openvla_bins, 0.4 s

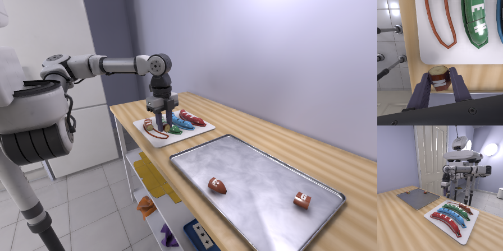R -90 3 678, 2 90 44, 69 -33 65, 33. Base. Camera 379, -2 -90 -43

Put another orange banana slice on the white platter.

90 109 176 128 143 136 75 128 128 128
